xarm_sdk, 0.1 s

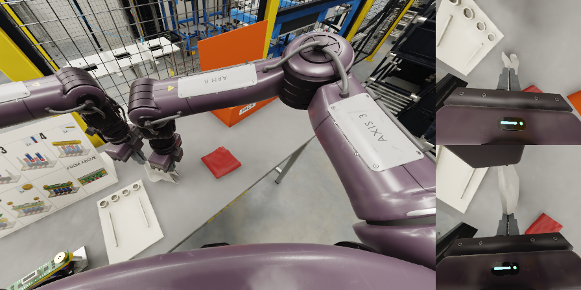R 416 124 147, 3 8 -100, 94 -35 0, 2. L 454 228 146, -5 -12 -99, 94 -35 0, 3. Base. Head -6 53. Camera 131 -5 628, 60 -6 -80, -10 -100 0
right.set_servo_cartesian([415.5, 123.9, 146.5, -179.9, -4.9, 69.5])
right.set_gripper_position(17)
left.set_servo_cartesian([453.8, 228.5, 145.6, -179.8, 7.4, 69.7])
left.set_gripper_position(24)
base.move(0.0, 0.0, 0.0)
head.move(-5.6, 52.7)

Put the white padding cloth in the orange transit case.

right.set_servo_cartesian([414.6, 123.2, 160.8, -179.8, -4.8, 69.5])
right.set_gripper_position(4)
left.set_servo_cartesian([453.7, 227.4, 159.7, -179.9, 6.6, 69.6])
left.set_gripper_position(0)
base.move(-0.1, 0.1, 0.0)
